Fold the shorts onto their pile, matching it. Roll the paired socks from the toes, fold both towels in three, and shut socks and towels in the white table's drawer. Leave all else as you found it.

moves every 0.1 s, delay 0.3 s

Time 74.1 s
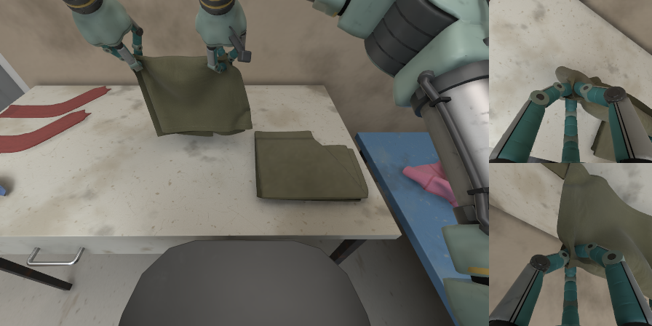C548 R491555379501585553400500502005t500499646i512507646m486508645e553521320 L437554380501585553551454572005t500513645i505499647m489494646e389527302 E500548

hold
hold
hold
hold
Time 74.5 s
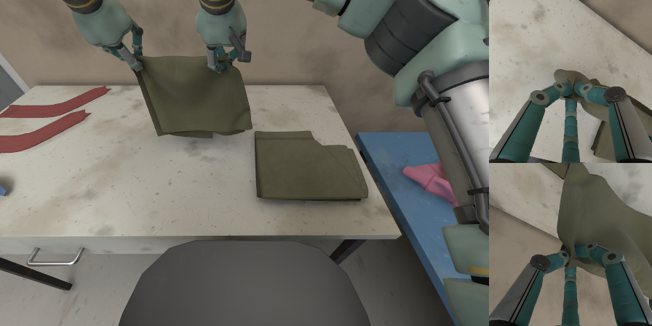C548 R491555379501585553400500502005t500499646i512507646m486508645e553521320 L437554380501585553551454572005t500513645i505499647m489494646e389527302 E500548

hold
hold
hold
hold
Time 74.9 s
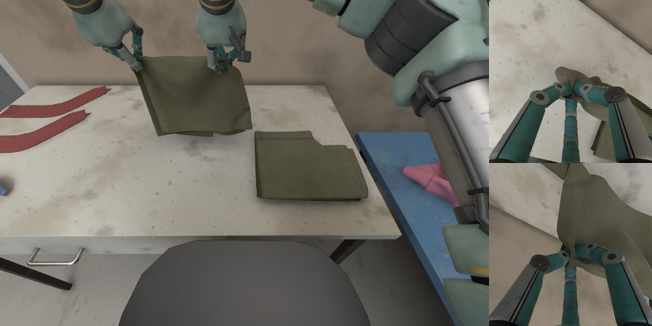C548 R491555379501585553400500502005t500499646i512507646m486508645e553521320 L437554380501585553551454572005t500513645i505499647m489494646e389527302 E500548

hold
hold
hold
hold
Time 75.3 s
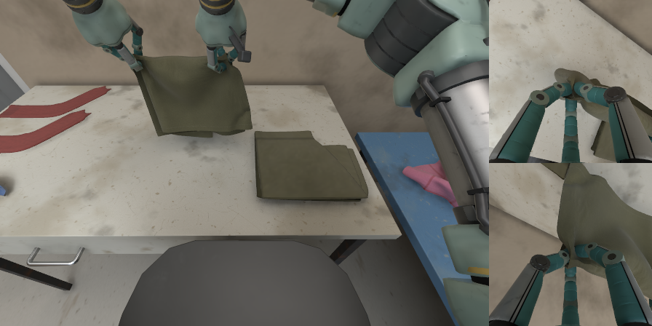C548 R491555379501585553400500502005t500499646i512507646m486508645e553521320 L437554380501585553551454572005t500513645i505499647m489494646e389527302 E500548

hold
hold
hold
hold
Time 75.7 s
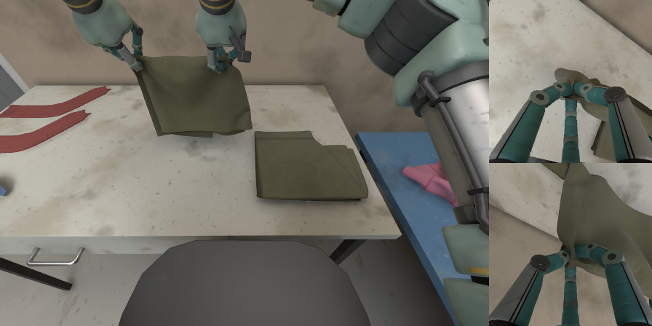C548 R491555379501585553400500502005t500499646i512507646m486508645e553521320 L437554380501585553551454572005t500513645i505499647m489494646e389527302 E500548

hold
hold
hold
R509498499 L509498499
R516498500501500500500 L517498500501499500500
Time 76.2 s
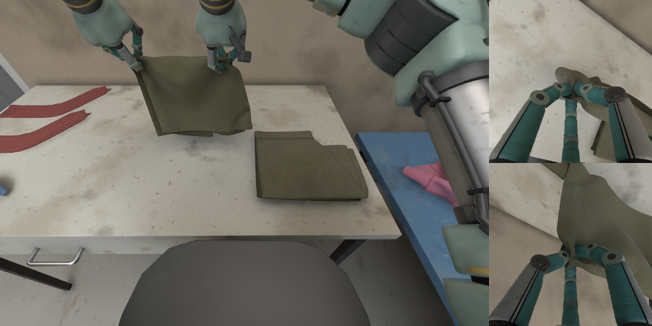C548 R491555379501585553400500502005t500499646i512507646m486508645e553521320 L437554380501585553551454572005t500513645i505499647m489494646e389527302 E500548

R525497501 L526497501
R530497502 L531497502
R534497502502500501500 L534497502502500500500
R536497502 L536497503e523500517
